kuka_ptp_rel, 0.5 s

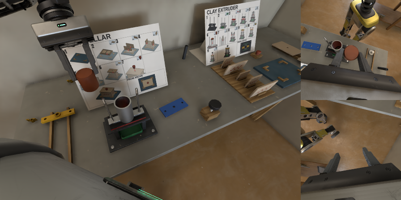R joints 105 80 -82 131 -73 105 -14, 299 -300 290, 0 0 -100, 92 -39 0, 70. L joints 99 78 -90 109 -45 102 -92, 297 275 291, -42 -48 -77, -75 66 0, 43. Torso joints 444. Base. Head 20 52. Camera 111 26 510, 58 21 -79, 34 -94 0

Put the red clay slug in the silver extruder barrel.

R: PTP_REL {A1 0.00, A2 -0.03, A3 0.01, A4 0.08, A5 0.01, A6 -0.01, A7 0.11}
L: PTP_REL {A1 -1.13, A2 -12.92, A3 -3.92, A4 -0.18, A5 -0.73, A6 -9.16, A7 1.96}
L: GRIP(40.2)
